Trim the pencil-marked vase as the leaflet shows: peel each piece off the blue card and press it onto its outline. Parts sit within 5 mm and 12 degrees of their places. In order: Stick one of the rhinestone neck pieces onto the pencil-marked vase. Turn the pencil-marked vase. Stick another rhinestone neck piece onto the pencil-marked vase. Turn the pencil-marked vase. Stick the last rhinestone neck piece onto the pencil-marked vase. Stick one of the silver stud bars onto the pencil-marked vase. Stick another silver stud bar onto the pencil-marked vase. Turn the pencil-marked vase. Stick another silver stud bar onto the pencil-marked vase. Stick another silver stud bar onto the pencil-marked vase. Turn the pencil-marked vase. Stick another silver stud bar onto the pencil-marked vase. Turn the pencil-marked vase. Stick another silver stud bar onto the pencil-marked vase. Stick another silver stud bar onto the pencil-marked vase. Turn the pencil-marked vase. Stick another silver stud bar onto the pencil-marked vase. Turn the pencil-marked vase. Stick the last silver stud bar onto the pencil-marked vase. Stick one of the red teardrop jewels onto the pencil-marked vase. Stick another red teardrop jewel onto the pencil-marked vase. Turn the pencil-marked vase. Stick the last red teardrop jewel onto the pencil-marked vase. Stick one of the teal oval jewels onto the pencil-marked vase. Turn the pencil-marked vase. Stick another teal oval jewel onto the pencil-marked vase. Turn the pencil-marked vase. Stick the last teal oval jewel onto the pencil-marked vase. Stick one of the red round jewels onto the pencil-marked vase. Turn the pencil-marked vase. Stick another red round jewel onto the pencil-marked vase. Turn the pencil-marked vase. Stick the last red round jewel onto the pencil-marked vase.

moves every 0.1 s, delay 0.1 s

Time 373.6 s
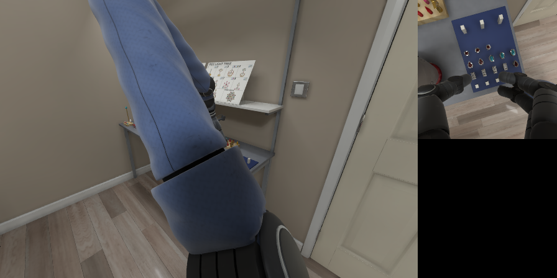C523 R510595458523597509544498410052t500456671i515530660m485531661e450457358 E428522

R478543515495481510500t500508496i500495500m500495500
R481529515497486508500t500506499m500495500
R489512509499492505500t500505500
R495502503t500506500
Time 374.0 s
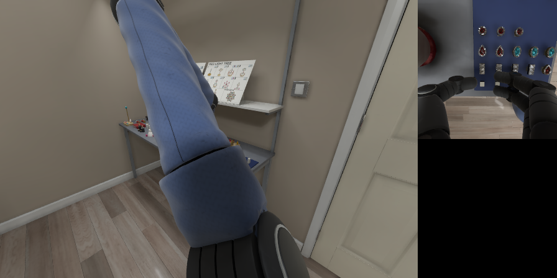C523 R500618462507600505570498428029t500470659i515521660m485522660e456465372 E428522

Rt500506500
Rt500505500
Rt500501499i500499499m500499499
Rt500502499i500497499m500497499
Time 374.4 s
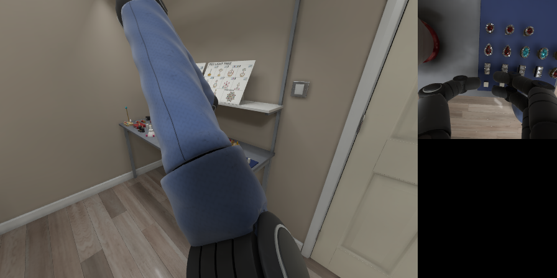C523 R499619464505600505572499430020t500477659i515520660m485519660e457466374 E428522

R501498500t500501500i500499500m500499500
R500498501t500502500i500498500m500499500
R500498500i500501501m500502501
hold
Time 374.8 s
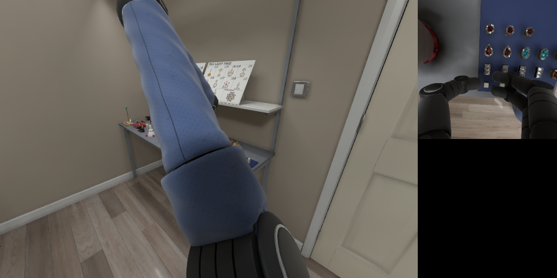C523 R499619464505600505572500430017t500478658i515518660m485518659e457466374 E428522

Ri500502500
hold
R503504501
R507513504
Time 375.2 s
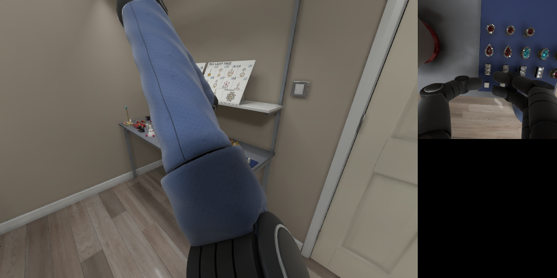C523 R499619464505600505572500430018t500479658i515519660m485519660e457466374 E428522

R509518506
R506516504
R503510501
R501505499
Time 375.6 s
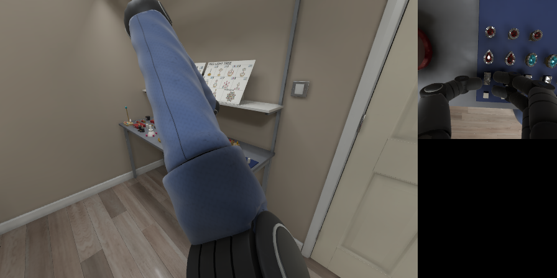C523 R501627466505600505572499430018t500479658i515520660m485519660e458470379 E428522

hold
R501500499
hold
hold
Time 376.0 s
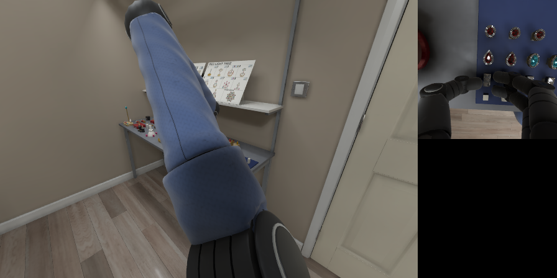C523 R502628466505600505572500430018t500479658i515520660m485519660e458471380 E428522

hold
Rt500505500i500495500m500495500
hold
Ri500495500m500495500
Rt500503501i500495500m500495500
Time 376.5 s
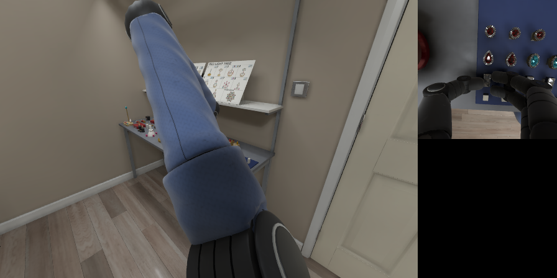C523 R502628466505600505572500430011t500483658i515516660m485516660e458472380 E428522

Rt500498500i500495500m500495500
Ri500495500m500498500
Rt500501499i500499499m500499499
Rt500504498i500498498m500498498
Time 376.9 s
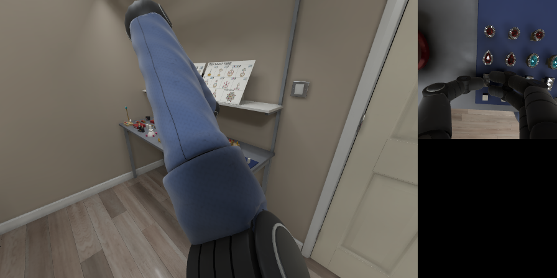C523 R502628466505600505572500430007t500482658i515512661m485512661e458472380 E428522

Rt500507497i500496497m500496497
hold
R500496498m500495497
R500492498e504499501
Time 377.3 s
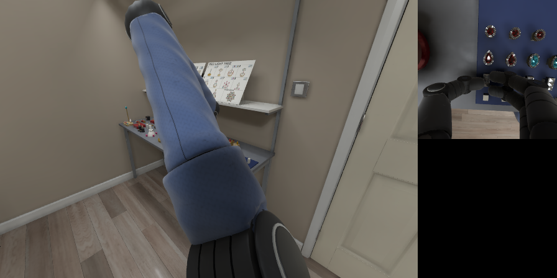C523 R502628466505600505572500430007t500483658i515512660m485513660e458472380 E428522

R498486497e503495496
R496479494m500495498e500491492
R492478493503501496500e480495483
R487482496509503488500e451505473
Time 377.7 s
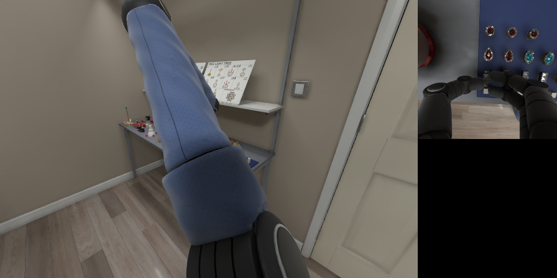C523 R500622465506600505572500430006t500483658i515512660m485513660e458468377 E428522

R482488498513504482500e427519464
R478489500515504479500e416531459
R477491501516503478500e414542457
R475491502517502477500e416551455
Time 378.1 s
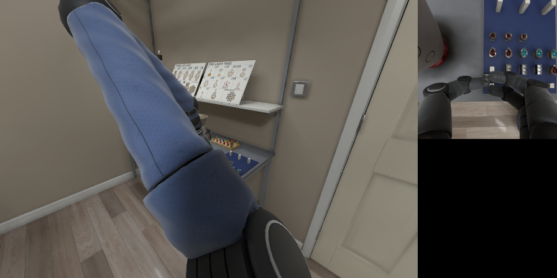C523 R494616466530593522567496426006t500483658i515512660m485513660e433472362 E428522

R473492502517501477500
R470493503517500477500
R470494505518499478500
R470494506518498478500
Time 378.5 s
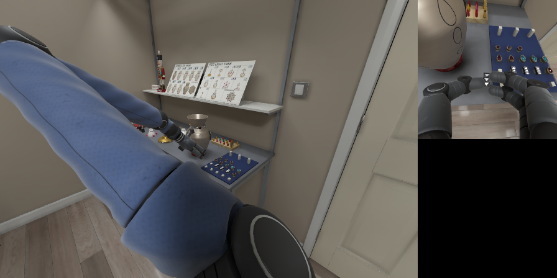C523 R485613467554575539565493424007t500483659i515513660m485513660e401494342 E428522

R471494508518497479500e452581461
R471493509519496479500e461583466
R473492512520495480500
R475492513521494481500
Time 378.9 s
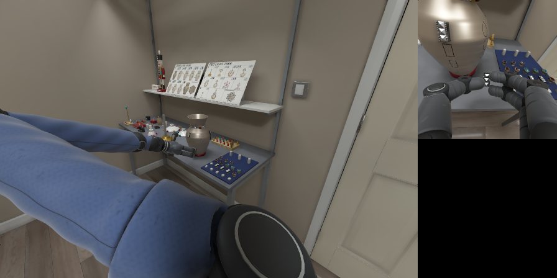C523 R473610472570544556565493425006t500483659i515513660m485513660e382524325 E428522

R478491516521493482500
R480489518522492482500
R484488518521493484500e497581497
R488490515517493488500e503566503
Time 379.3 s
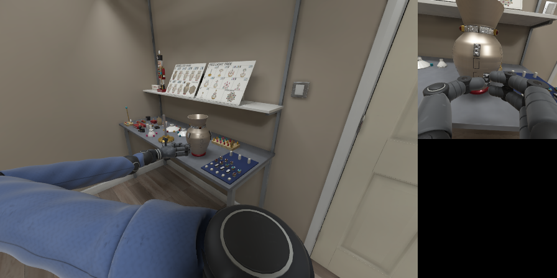C522 R463605480570504571571497430007t500483659i515513660m485513660e374557317 E428522

R494491510512495492500e504547504
R498495504e503528503
Re502512503
hold
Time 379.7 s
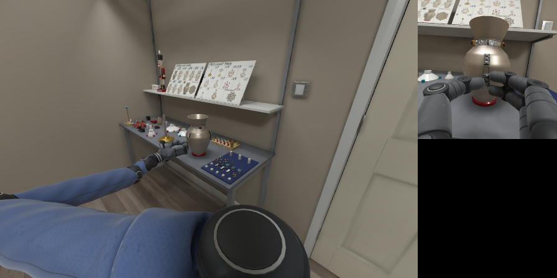C523 R460602483566488574575500433007t500483659i515513660m485513660e375575317 E428522

R501498499501499500500
hold
hold
R507497508501501499500
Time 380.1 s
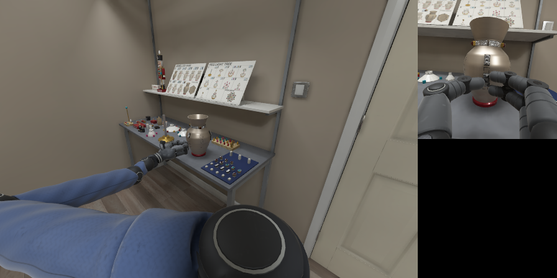C523 R460602484565487575575500434007t500483659i515513660m485513660e375576317 E428522

R512495516
R514496517
R511496511
R508497506500500500500e503500512
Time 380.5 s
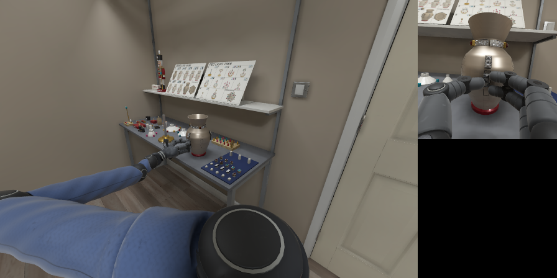C523 R463601489566486574574500433007t500483659i515513660m485513660e377578322 E428522

R506497504t500507496i500496498
R503498502
R502498500
hold
hold
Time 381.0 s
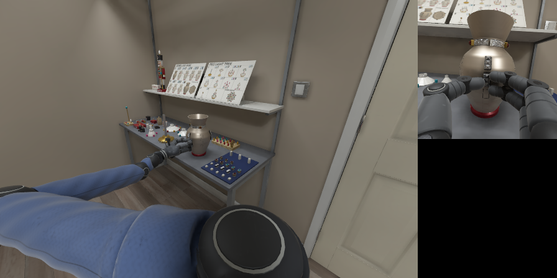C523 R466601491566486574574500433007t500483659i515513660m485513660e377577325 E428522

Rt500504498i500498499m500497499
R502498500501500501500t500500501i500499500m500499500
Rt500498500i500502500m500502500
R501498499500500500500t500497500i500503500m500503500
R498498496t500495500i500505500m500505500
R494499492t500496500i500506500m500506500
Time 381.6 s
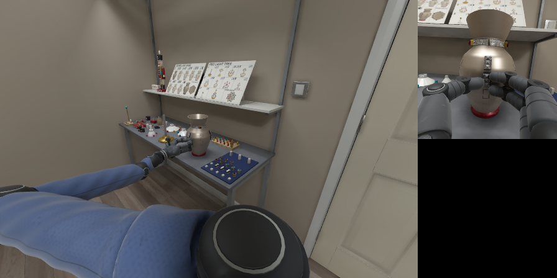C523 R466601491566486574574501433008t500482659i515513660m485513660e377577325 E428522

R489499486t500498500
R487500481499500501500
R494502478496499504500
R505505476491498508500t500501500
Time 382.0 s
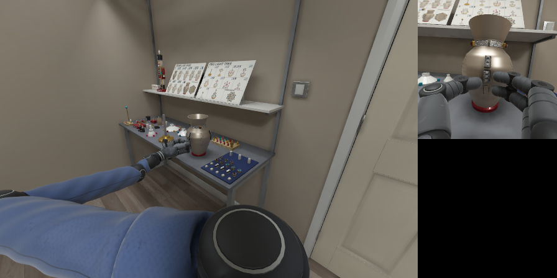C523 R462601486566487574575500433019t500478659i515519660m485519660e376576320 E428522

R516507475486496513500e493459482
R523509473481495517500e496454484
R528508475478496518500e501437498
R529506480477497518500e507427514
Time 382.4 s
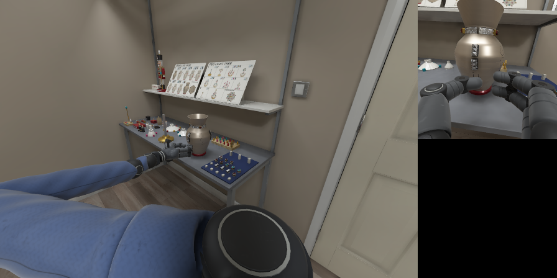C523 R465605478563506577578501437018t500479659i515520660m485520660e373561312 E428522

R531505485477498519500e513434528
R532506488476499519500e517447538
R533504491476500519500e522455549
R534502493476501518500e532447560
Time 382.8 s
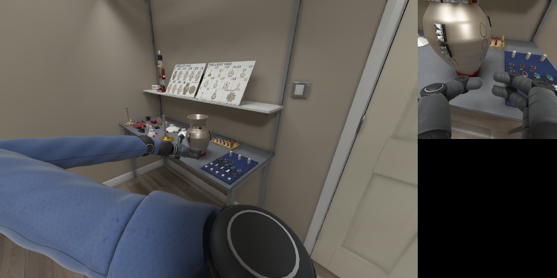C522 R479611470552549570580501440018t500479659i515520660m485520660e377537320 E428522

R534501494476501518500
R534501494475502519500
R534503492475503519500
R533504491476504519500
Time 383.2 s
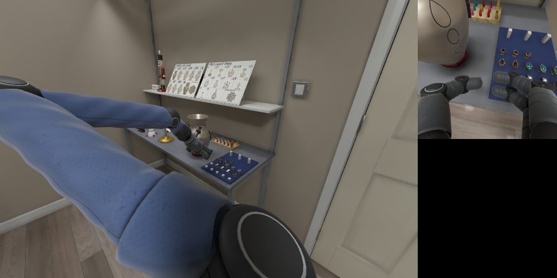C523 R492613466536580548579501438018t500479659i515520660m485520660e393512344 E428522

R531504489476505519500
R530505487476505520500e588454565
R526505486479505518500e582466555
R520505487484504514500e567479543
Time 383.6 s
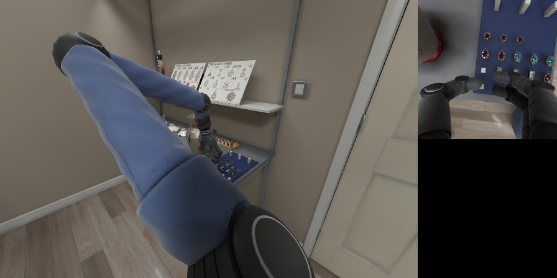C523 R501616462517596521575501434018t500479659i515520660m485520660e423489369 E428522

R511503491490503508500e543490527
R505500496495501504500e522497515
R501498498498500501500
R501498499
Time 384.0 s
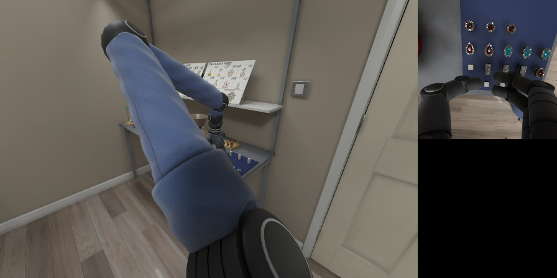C523 R507619457500600501572500430018t500479659i515520660m485520660e441483379 E428522

hold
R502499499
hold
R502499499
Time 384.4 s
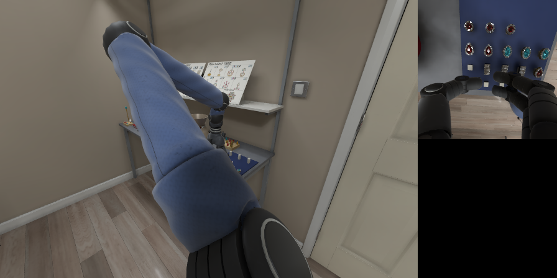C523 R507619457500600500572500430018t500479659i515520660m485520660e442483380 E428522

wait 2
R501500499
R503508502
R505516505
R505518505
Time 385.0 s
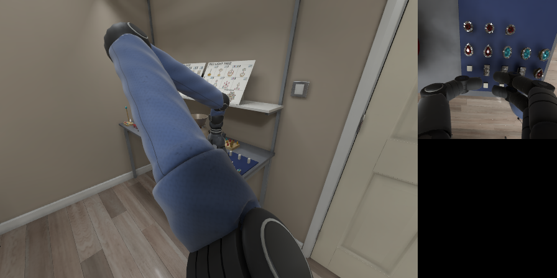C523 R508620457500600500572500430018t500479659i515520660m485520660e442484381 E428522

R503513503
R501506500
R501503499
hold
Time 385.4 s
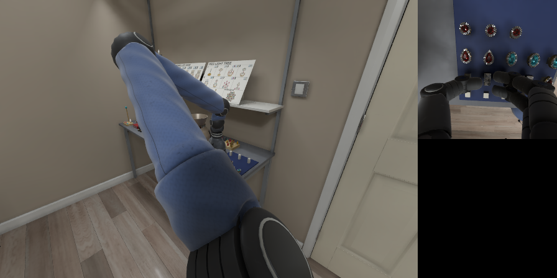C523 R509627459500600500572499430018t500479659i515520660m485520660e443488384 E428522

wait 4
R500498499
hold
R500498498
R500498498
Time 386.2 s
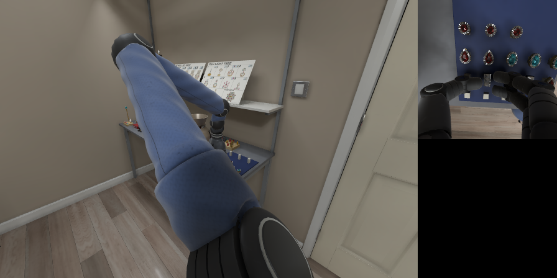C523 R509627459500600500572500430018t500479659i515520660m485520660e443488385 E428522

hold
hold
Rt500505500i500495500m500495500
hold
Ri500495500m500495500
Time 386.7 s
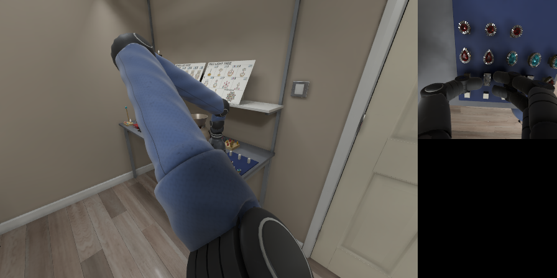C523 R509627459500600500572500430016t500480659i515519660m485519660e443488385 E428522

Rt500503500i500495500m500495500
Rt500503500i500495500m500495500
Rt500498500i500495500m500495500
Rt500501499i500498499m500499499
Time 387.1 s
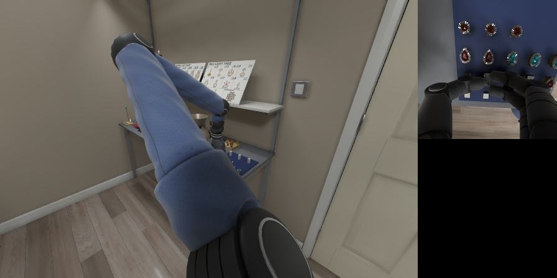C523 R509627459500600500572500430007t500484659i515513661m485513661e443488385 E428522

Rt500503497i500497497m500497497
Rt500506496i500496497m500496497
hold
R501496499t500507497
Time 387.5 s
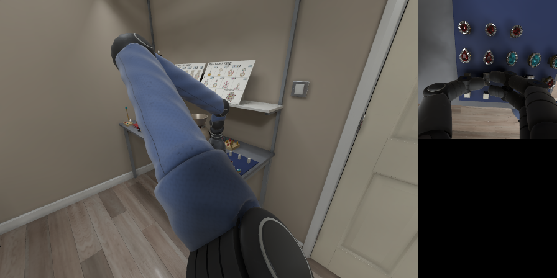C523 R509627459500600500572500430007t500483659i515513660m485513660e443488385 E428522

R501493500i500495497
R499487499
R497480496t500507496m500495497
R487476499504497498500e486492484
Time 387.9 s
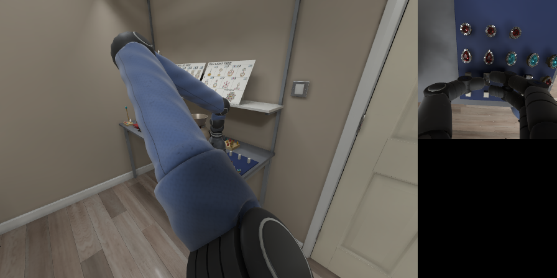C523 R509625459500600500572500430006t500484659i515513660m485513660e443487384 E428522

R471478509510492494500e463500471
R457482517517489490500
R452487520522487488500
R453490519525488488500
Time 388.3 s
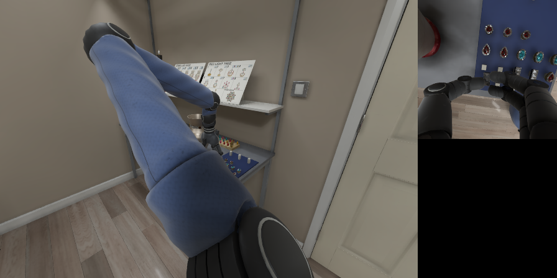C523 R498617463507599513578503437006t500484659i515513660m485513660e428486372 E428522

R456495516526490488500
R460499514527492488500e434553446
R465503512528495488500e437565446
R469505511528497488500e445568448
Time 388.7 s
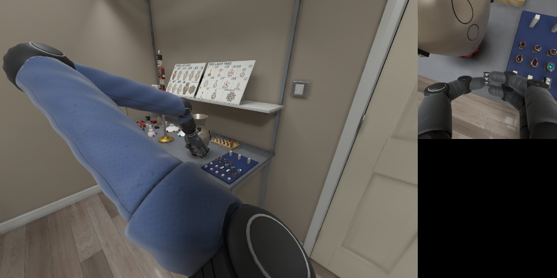C523 R481614472518586548587508452006t500484659i515513660m485513660e401502349 E428522

R472506509527499488500e455562450
R477506508526501487500e466556457
R481505507525503487500e473556465
R484505506524505487500e476569470
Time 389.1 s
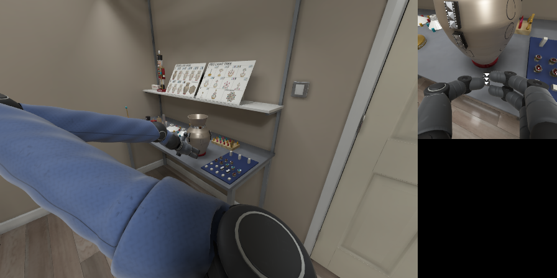C523 R470616477530559575590510457006t500484659i515513660m485513660e383524330 E428522

R486504506523507487500
R487503507523508486500
R490501508523510484500
R493499509523511482500e500592493
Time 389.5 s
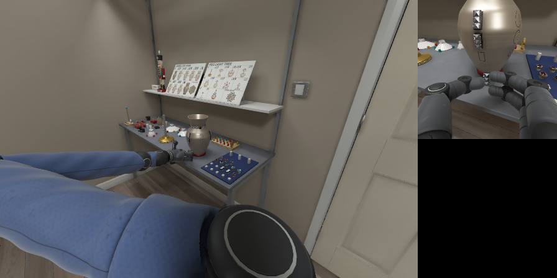C522 R464617480543532585588508453006t500484659i515513660m485513660e375552318 E428522

R495496510522513481500
R497494511521513480500
R498493509517512483500
R500493506513509487500
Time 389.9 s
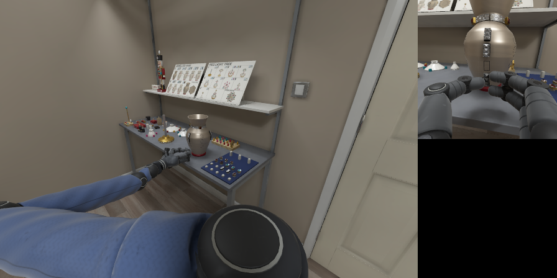C522 R461615485561490579579502439006t500484659i515513660m485513660e377586317 E428522

R501493503508505492500
R502497500
hold
hold
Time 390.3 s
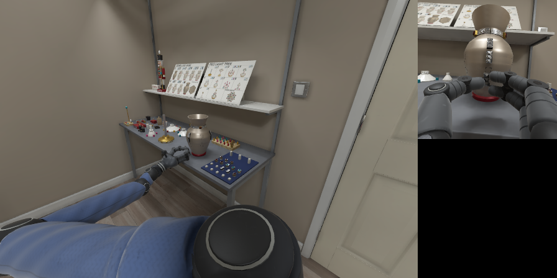C523 R461613487565473571574500432006t500484659i515513660m485513660e381600320 E428522

hold
hold
R507496505501500499500
R513493511
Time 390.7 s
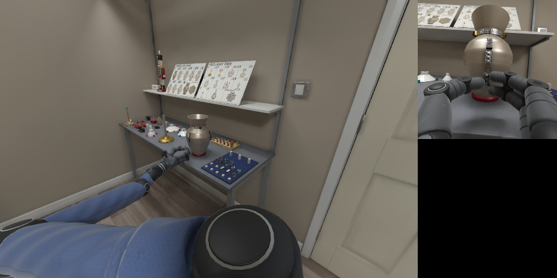C523 R461613487565473571574500433006t500484659i515513660m485513660e381600320 E428522

R515493513e506503519
R511494509501500500500e504500515
R507495506e504501512
R505495504e503501508
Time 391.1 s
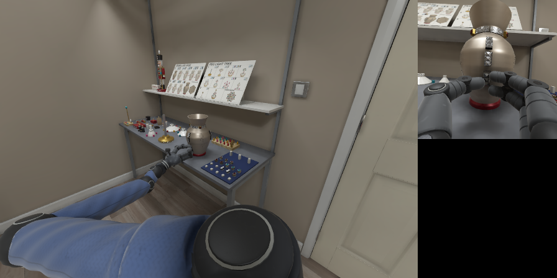C523 R466611491565472571574500432006t500484659i515513660m485513660e382601326 E428522

R503496502e503503505
hold
hold
hold
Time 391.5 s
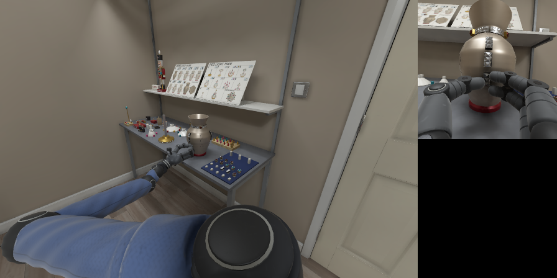C523 R467611493565471571574500432006t500484659i515513660m485513660e383601327 E428522

Rt500504497i500498499m500498499
Rt500500501i500499500m500499500
Rt500498500i500501500m500501500
Rt500497500i500503500m500503500
R498499497t500495500i500505500m500505500
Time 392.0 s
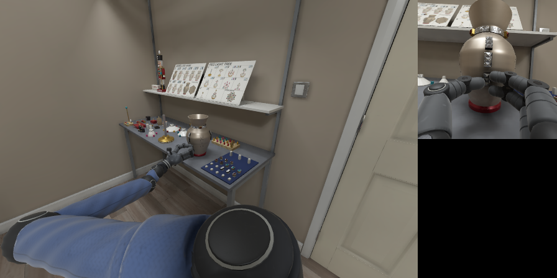C523 R467611493565471571574500432007t500484659i515513660m485513660e383601327 E428522

R494501493t500491501i500509500m500509500
R489503486t500494500
R486504483t500497499
R490502487t500500499
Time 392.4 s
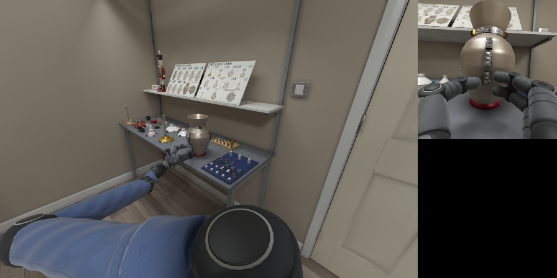C523 R465611491565471571574500432020t500476660i515519660m485520660e382601324 E428522

hold
Rt500501500
hold
R500496498499500500500t500496500i500504500m500504500
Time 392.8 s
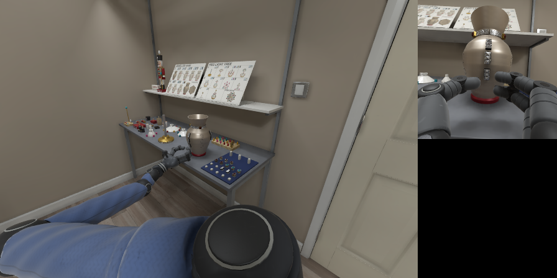C523 R462613487565471571574500432025t500475658i515523660m485523660e381602321 E428522

R500485492496498501500t500488501i500512501m500512501
R500471485491496501500t500485507i500520513m500520513e486464483
R500455481486494502500t500478517i500524517m500523517e481442475
R502446481482493503500t500475516i500526514m500526514e482428474
